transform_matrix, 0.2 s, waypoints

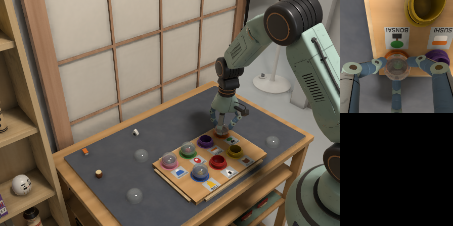R -73 -467 60, 0 0 -100, 87 -49 0, 43, tips 0 -28 146, 26 15 145, -26 16 145. Base. Camera 727 209 861, -51 -63 -58, -78 63 0
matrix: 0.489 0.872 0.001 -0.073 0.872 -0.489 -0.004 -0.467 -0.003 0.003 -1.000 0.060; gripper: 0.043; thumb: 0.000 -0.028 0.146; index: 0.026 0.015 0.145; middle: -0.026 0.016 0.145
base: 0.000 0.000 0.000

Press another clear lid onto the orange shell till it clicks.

matrix: 0.488 0.873 0.001 -0.073 0.873 -0.488 0.000 -0.467 0.000 0.001 -1.000 0.047; gripper: 0.028; thumb: 0.000 0.002 0.130; index: -0.010 -0.006 0.122; middle: 0.009 -0.006 0.122
